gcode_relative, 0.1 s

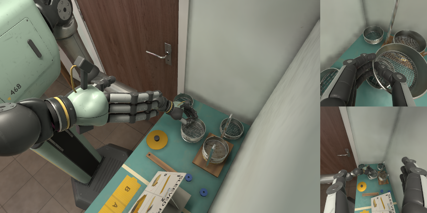R 471 0 647, 35 82 -45, 93 -33 12, 126, tips 0 -75 145, 23 74 147, 0 74 147, -23 74 147. L 577 294 136, 71 25 -66, 24 -96 -11, 0, tips 0 8 144, 23 -3 145, 0 -8 147, -23 -5 145. Base. Camera 657 -240 988, -25 53 -81, 94 35 -6

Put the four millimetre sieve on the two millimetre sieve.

T2 G91 G1 X-0.1 Y-2.4 Z-0.3
